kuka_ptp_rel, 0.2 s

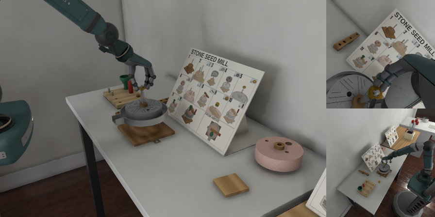R joints -16 12 122 9 0, 538 153 189, 0 0 -100, 96 27 0, 24, tips 15 27 124, 24 67 126, 7 66 126. Torso joints 659. Base. Camera 365 -887 579, 21 88 -42, 97 -25 -5

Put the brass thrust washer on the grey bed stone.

PTP_REL {A1 -0.02, A2 0.68, A3 0.38, A4 -1.07, A5 0.02}
GRIP(9.2)
